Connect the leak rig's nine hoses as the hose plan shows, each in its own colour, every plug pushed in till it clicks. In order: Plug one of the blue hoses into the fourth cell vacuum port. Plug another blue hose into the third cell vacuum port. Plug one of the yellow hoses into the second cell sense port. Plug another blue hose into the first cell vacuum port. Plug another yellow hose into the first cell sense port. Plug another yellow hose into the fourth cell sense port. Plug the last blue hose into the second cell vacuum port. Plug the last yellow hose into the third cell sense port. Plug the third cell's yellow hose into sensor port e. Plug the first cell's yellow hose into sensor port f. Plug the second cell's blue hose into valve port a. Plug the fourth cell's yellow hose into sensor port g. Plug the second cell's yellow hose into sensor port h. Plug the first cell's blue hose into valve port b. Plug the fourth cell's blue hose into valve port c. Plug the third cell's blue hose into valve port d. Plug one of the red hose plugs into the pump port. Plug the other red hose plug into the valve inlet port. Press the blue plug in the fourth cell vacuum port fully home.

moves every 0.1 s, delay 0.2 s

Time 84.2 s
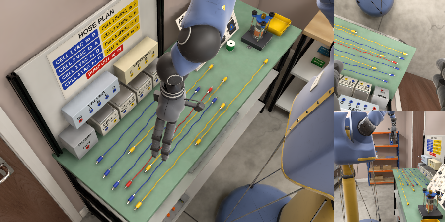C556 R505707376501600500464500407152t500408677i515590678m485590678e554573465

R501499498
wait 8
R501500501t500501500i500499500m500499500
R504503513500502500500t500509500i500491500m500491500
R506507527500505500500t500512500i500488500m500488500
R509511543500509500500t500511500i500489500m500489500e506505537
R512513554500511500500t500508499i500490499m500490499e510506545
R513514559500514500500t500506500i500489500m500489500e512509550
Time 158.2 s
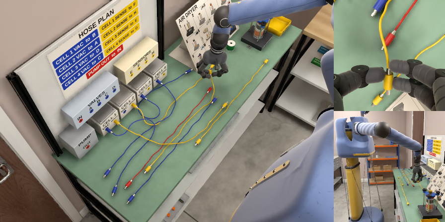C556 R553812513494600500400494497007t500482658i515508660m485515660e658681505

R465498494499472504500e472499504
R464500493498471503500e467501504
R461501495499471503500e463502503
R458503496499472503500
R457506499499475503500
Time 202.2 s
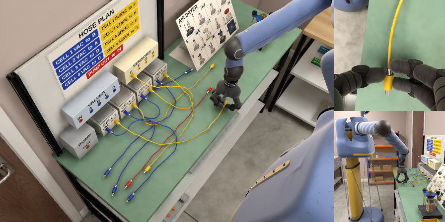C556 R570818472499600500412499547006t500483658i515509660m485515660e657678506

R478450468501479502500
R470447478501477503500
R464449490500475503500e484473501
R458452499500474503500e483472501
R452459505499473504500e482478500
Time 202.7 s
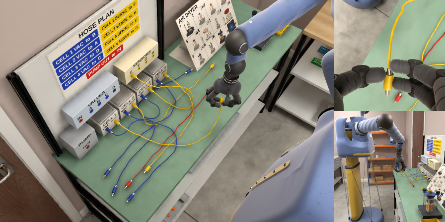C556 R559792458493600501401492512006t500483658i515509660m485515660e652667507

R446468511499473504500e479484501
R443478517499473504500e474490501
R440485521499473505500e472494501
R441493523498475505500e471499501
R442497525498476504500e465500500
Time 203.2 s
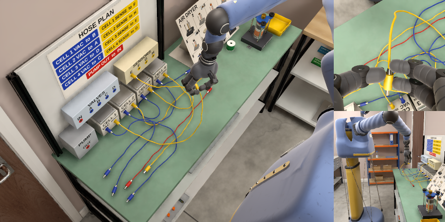C556 R531775463487599494409485462006t500483658i515509660m485515660e638655507

R443502527498478504500e461503499
R443505527498480504500e458505498
R448508527499483503500e455506496
R453511526499486503500e458507495
R462512522500491502500
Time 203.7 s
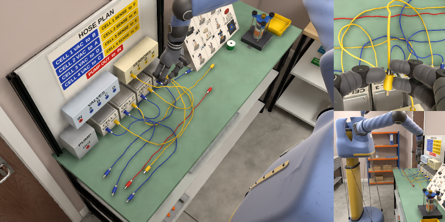C556 R499776478485597483433478429006t500483658i515509660m485515660e616654506

R470512519
R477511515501500501500
R483510512
R490507507
Rt500504499i500496498m500496499
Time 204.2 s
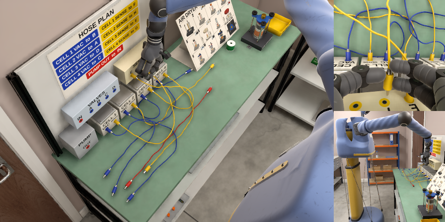C556 R481782489486597480442475422006t500483658i515509660m485515660e597658504

R500499499
Rm500496498
Ri500495498
Rt500505498m500495498
R498498500t500506497i500494497m500494497
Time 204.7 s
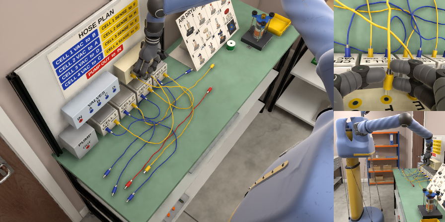C556 R479784491485597481442476422007t500483658i515510660m485515661e594659503

R497497502i500493497
R496497502
R496498502t500506497
R496498502
R496498502
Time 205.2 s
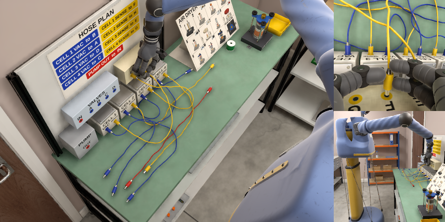C556 R478783492485597481442476422006t500483658i515509661m485515660e593659503

hold
Rt500507497i500493496m500494497
Rt500508497m500493497
Rt500509496i500492495m500492496
Rt500511494i500490494m500490495
R498498500t500516490i500485491m500486492
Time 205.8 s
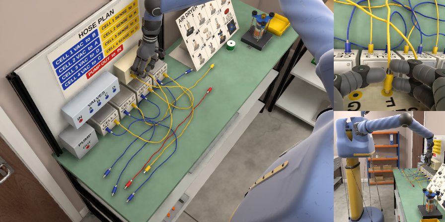C556 R477783493485597481442476422005t500484658i515509661m485514660e592659502

R497498502t500517490i500484490m500485492
R495498503e493499498
R494498504
R494498504
R493498504
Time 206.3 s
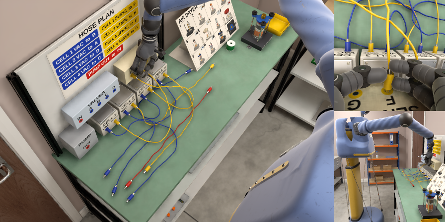C556 R476783493485597481442476422003t500485657i515509661m485514660e591659502

hold
hold
hold
hold
R498498500t500514491i500486491m500486492
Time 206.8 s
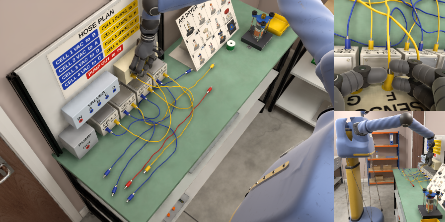C556 R474783494485597481442476422003t500485657i515509661m485514661e589659502

R500498499t500507496i500496495m500494495
R500498498t500497500i500507499m500502499
R500496498t500494501i500510499m500505499
R504487494t500494502i500510500
R511479488t500495501m500504500
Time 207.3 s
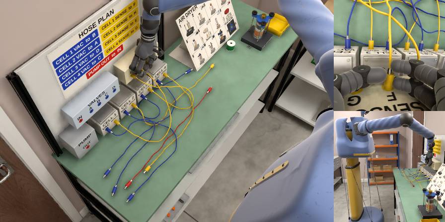C556 R475783495485597481442476422008t500484657i515512660m485516660e590659502

R524475479501499500500t500498500i500502500
R533478469501496500500m500500501e528487505
R529484456501492499500t500501500m500499500e516488502
R518491445501488498500m500499500e500491499
R503496439501485498500e481495495
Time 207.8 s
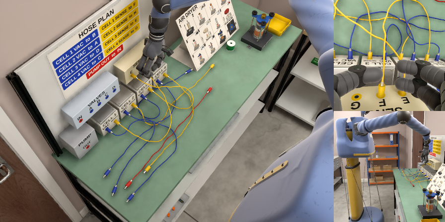C556 R485773484485597482445477420019t500478658i515520660m485520660e600653504

R492498437501483498500e467495491
R487499437502482498500e459495488
R486498437502481498500e455494485
R486498438502480499500e453494482
R485499439502479499500e451493479
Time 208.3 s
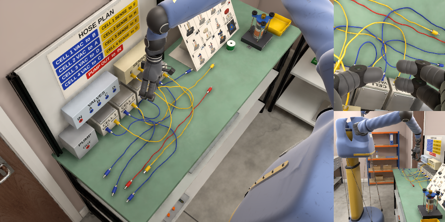C556 R485772452493598483471481406017t500479658i515520660m485519660e590648500

R485499438503478499500
R484498438503477500500
R485499439503477500500e450493470
R485499438503477500500e448492465
R485499437503477501500e450494463
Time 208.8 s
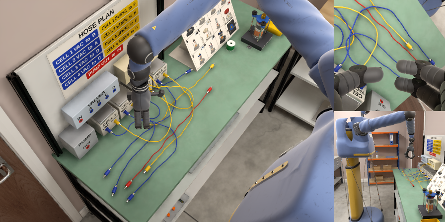C556 R477772420501599487511487401017t500479658i515519660m485519660e563644488

R485499438503477501500e452494460
R485499439503478501500e455495459
R485500439503479502500e456497456
R486508441502480502500e458502455
R487518443502480502500
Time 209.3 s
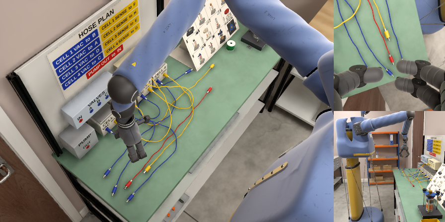C556 R469772387504600494551493414017t500479658i515519660m485519660e535639466

R490533453502481502500
R492544466502483502500
R496550480501485502500
R498549490501487502500e485531486
R500544497501490502500e490526491
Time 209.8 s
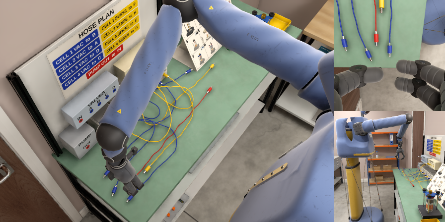C556 R463789362502600499578498438017t500479658i515519660m485519660e514646443

R501538498500493502500e493523493
R501529498500496502500e496522497
R501521499500497501500e500526504
R501511499e502519507
R501504500e502510505
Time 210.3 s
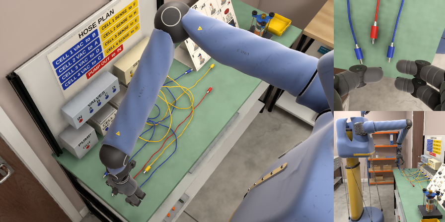C556 R463810360500600500587500450017t500479658i515519660m485519660e508660436

hold
hold
R505511505501492501500t500498500i500502500m500502500e505519510
R510524511501484501500e508530516
R511530512500484500500
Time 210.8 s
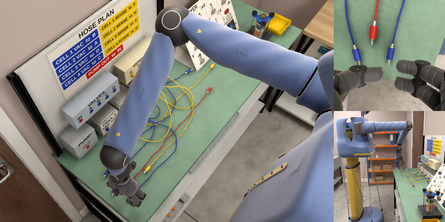C556 R463812360500600500588500452017t500479658i515519660m485519660e508665438

R508527510500487500500e506525509
R505522504500492500500e507531509
R502516501e506525507
R501508499e503513503
R500502499
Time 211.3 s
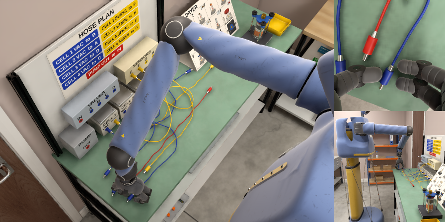C556 R467827365500600500596500474021t500478658i515521660m485521660e512680444

hold
Ri500500501
Rt500505501i500497501m500497501
Ri500496501m500496501
R500501499t500505500i500495500
Rt500504500i500495500m500495500
